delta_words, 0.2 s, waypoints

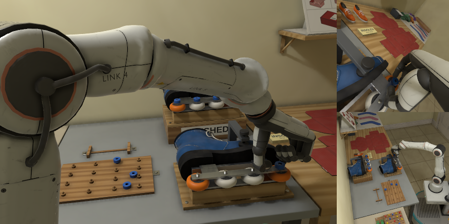R 257 423 620, 2 100 1, 92 -2 40, 14, tips 25 43 155, 24 95 158, 9 62 105, -14 57 94, -30 56 85. Base. Camera 516, -2 38 93, 100 5 0

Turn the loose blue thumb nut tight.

R right 15 down 2 near 14 tipaway 0 close 2t500500500i500495498m500500500r500501500l500500500 B500501500
